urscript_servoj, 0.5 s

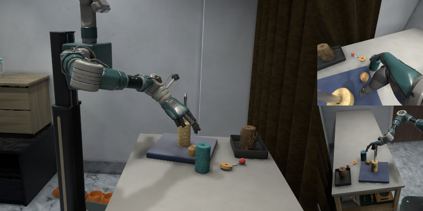R joints 91 54 -106 121 35 -70 131, 565 -138 155, 31 36 -88, 77 -64 1, 96, tips 15 -12 123, 23 103 125, 6 104 126, -10 41 64, -22 39 56. Torso joints 655. Base. Camera 817 -1363 574, -29 92 -26, 95 30 1
servoj([1.5943, 0.9434, -1.8486, 2.1055, 0.6183, -1.2232, 2.2799])
rq_move(0)
set_thumb([0.015, -0.012, 0.123])
set_index([0.023, 0.103, 0.125])
set_middle([0.006, 0.104, 0.126])
set_ring([-0.010, 0.041, 0.064])
set_little([-0.022, 0.039, 0.056])
set_torso([0.655])
set_base([0.000, 0.000, 0.0000])

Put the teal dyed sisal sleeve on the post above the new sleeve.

servoj([1.5999, 1.0761, -1.9098, 1.8180, 0.7264, -0.7681, 1.9227])
set_thumb([0.015, -0.011, 0.124])
set_index([0.024, 0.105, 0.125])
set_middle([0.006, 0.105, 0.126])
set_ring([-0.010, 0.041, 0.065])
set_little([-0.021, 0.039, 0.059])
set_torso([0.657])
